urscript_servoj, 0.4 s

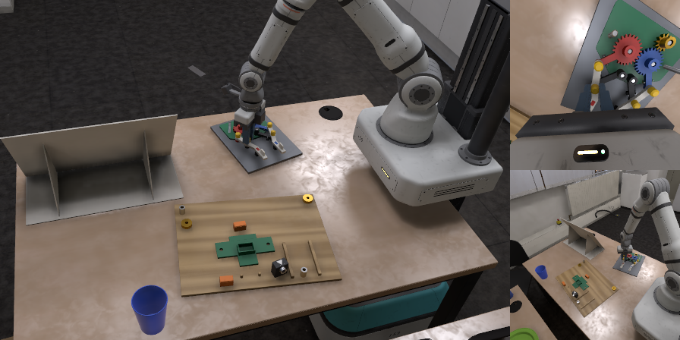R joints 26 40 119 0 21 -159, 470 -196 55, 0 0 -100, -72 -69 0, 14. Torso joints 486. Base. Camera 895 994 1076, -27 -69 -67, -95 30 6
servoj([0.4462, 0.6951, 2.0768, -0.0020, 0.3701, -2.7753])
rq_move(222)
set_torso([0.486])
set_base([0.000, 0.000, 0.0000])

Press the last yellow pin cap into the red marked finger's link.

servoj([0.4471, 0.7104, 2.0744, -0.0019, 0.3568, -2.7763])
rq_move(254)
